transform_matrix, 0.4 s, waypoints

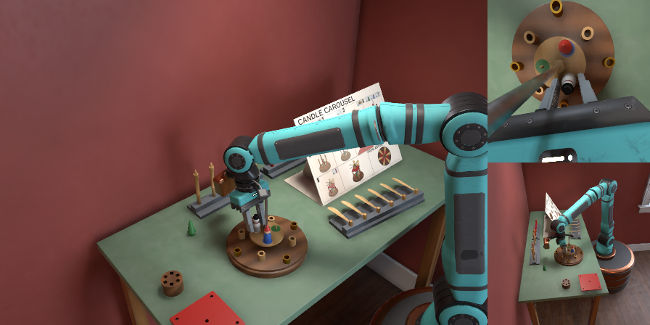R 550 350 79, -22 0 -98, 2 100 0, 35. Camera -178 1022 961, 63 -55 -56, -68 -74 -4
matrix: -0.976 0.018 -0.218 0.550 0.017 1.000 0.004 0.350 0.218 0.000 -0.976 0.079; gripper: 0.035

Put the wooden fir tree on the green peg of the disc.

matrix: -0.976 0.062 -0.210 0.556 0.062 0.998 0.007 0.354 0.210 -0.006 -0.978 0.148
